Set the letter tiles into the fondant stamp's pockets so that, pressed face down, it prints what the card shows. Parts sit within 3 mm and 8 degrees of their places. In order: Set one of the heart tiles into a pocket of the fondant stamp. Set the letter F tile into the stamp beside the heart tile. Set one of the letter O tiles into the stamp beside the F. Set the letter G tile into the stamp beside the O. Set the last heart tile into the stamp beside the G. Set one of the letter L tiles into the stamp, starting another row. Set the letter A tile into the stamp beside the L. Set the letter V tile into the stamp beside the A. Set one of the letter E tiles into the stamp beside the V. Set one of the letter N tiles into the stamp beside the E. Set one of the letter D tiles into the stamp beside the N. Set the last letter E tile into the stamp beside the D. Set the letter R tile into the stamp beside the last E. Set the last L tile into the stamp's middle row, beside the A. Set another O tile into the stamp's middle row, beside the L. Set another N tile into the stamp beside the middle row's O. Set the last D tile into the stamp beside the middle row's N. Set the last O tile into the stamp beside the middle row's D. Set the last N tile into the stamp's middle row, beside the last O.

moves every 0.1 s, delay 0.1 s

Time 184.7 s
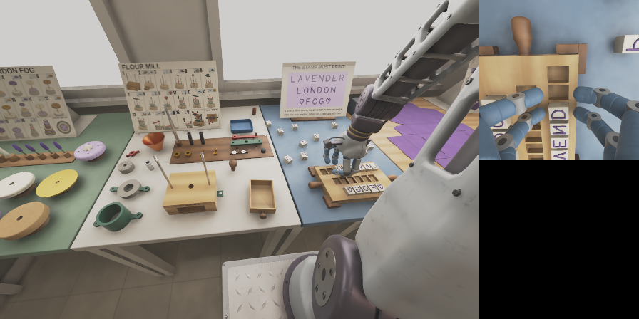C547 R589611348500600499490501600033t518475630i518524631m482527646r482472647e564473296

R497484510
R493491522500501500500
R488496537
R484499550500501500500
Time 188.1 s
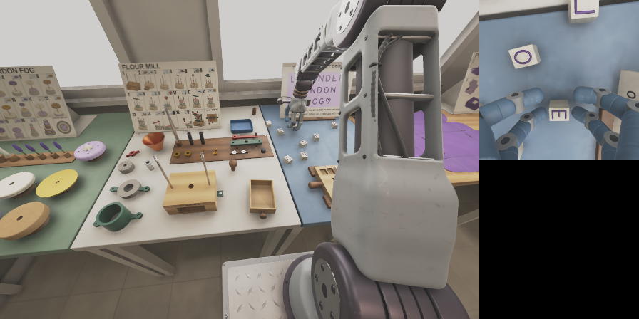C547 R567615421500600500499500600033t518475631i518524631m482524647r482475648e557504340

Rm500496500r500505499
Rm500495500r500505499
hold
Rm500494499r500505499
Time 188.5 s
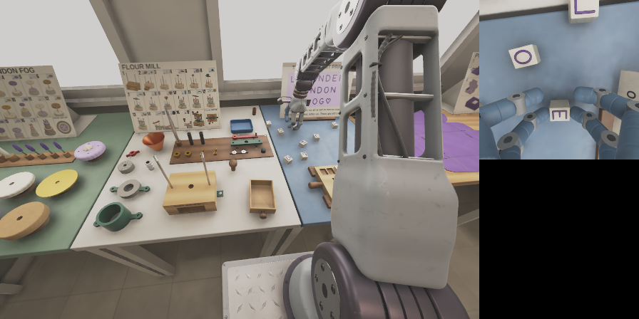C547 R567615421500600500499500600033t518475631i518524631m482521647r482480647e557504340

Rm500493498
Rr500506499
R500499500m500493498
R500490500
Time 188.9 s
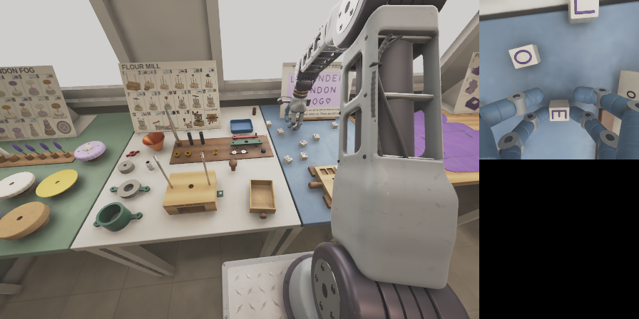C547 R567615421500600500499500600033t518475631i518524631m482520647r482480648e557504340

R500479499500501500500
R502473494500509500500
R504475487500520500500
R507482478500533500500
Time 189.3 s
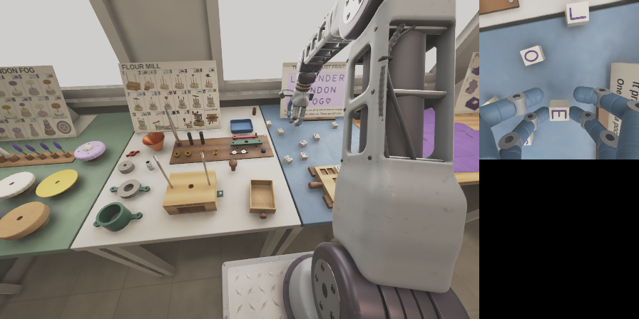C547 R568606419500600500509500600033t518475631i518524631m482520647r482479648e557500337

R510490470500544501500
R514495465500551501500
R516498462499554500500
R516500460498554500500
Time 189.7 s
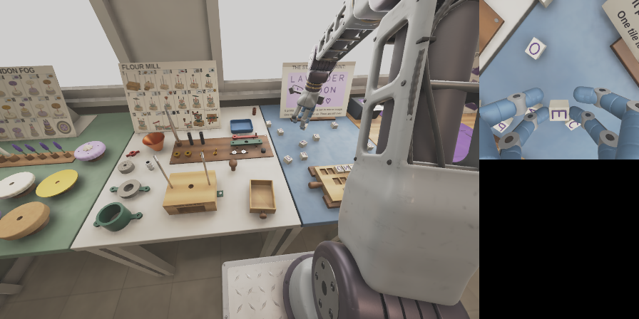C547 R572602406499600500569500572033t518475631i518524631m482520647r482479648e558491327

R518500459498554500500
R519500457498555501500
R519501455497555501500
R518501454495555501500
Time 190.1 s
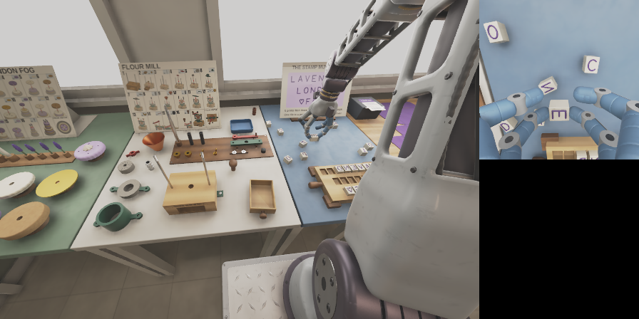C547 R580602387498600499600502498033t518475631i518524631m482520647r482479648e561483316

R518501453494554501500
R518501451494554501500
R516501451492554501500
R514502454491550501500
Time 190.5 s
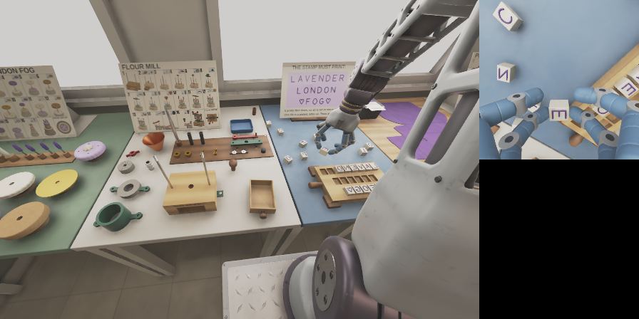C547 R588603366493600494566501425033t518475631i518524631m482520647r482479648e565478305

R512504459491543500500
R508505469492531500500
R504507480494520500500
R502508491497510500500
